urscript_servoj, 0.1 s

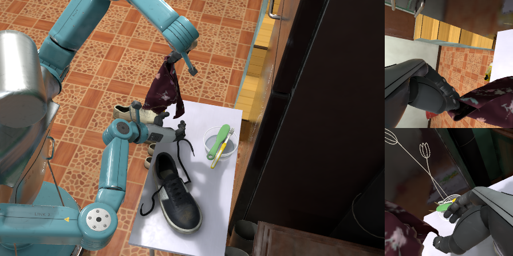R joints 98 -10 -92 94 -164 66 -14, 526 278 786, 12 93 -36, 92 -24 -30, 39, tips 15 20 124, 21 74 125, 4 74 125. L joints -6 146 42 95 109 -115 88, 501 352 978, -48 11 -87, -38 -92 9, 0, tips 14 -38 125, 22 -49 125, 4 -47 126. Torso joints 61. Camera 698 -523 1807, -8 61 -79, 97 22 6
servoj([1.7074, -0.1771, -1.6129, 1.6380, -2.8590, 1.1488, -0.2387]) # right
rq_move(151) # right
set_thumb([0.015, 0.020, 0.124]) # right
set_index([0.021, 0.074, 0.125]) # right
set_middle([0.004, 0.074, 0.125]) # right
servoj([-0.0973, 2.5566, 0.7251, 1.6554, 1.8968, -2.0106, 1.5429]) # left
rq_move(255) # left
set_thumb([0.014, -0.038, 0.125]) # left
set_index([0.022, -0.049, 0.125]) # left
set_middle([0.004, -0.047, 0.126]) # left
set_torso([0.061])

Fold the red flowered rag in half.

servoj([1.7112, -0.2416, -1.6384, 1.5384, -2.8601, 1.1085, -0.2240]) # right
set_thumb([0.017, -0.066, 0.113]) # left
set_index([0.018, -0.032, 0.117]) # left
set_middle([0.005, -0.039, 0.120]) # left
